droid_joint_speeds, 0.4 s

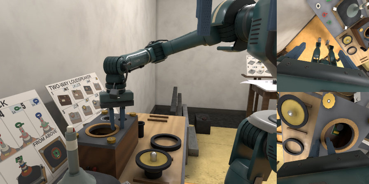R joints 58 55 -70 97 -108 85 136, 458 -296 146, 0 1 -100, 99 -11 0, 22. L joints 111 34 -84 104 -68 103 -107, 401 114 444, 0 0 -100, 0 -100 0, 110. Torso joints 488. Base. Camera 630 328 417, -36 -90 -23, -93 38 -1

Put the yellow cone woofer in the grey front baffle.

[0.04, -0.01, 0.01, 0.42, 0.01, 0.18, 0.19, 0.62, 0.00, 0.00, 0.00, 0.00, 0.00, 0.00, 0.00, 0.00, 0.000, 0.000, 0.000, 0.000]
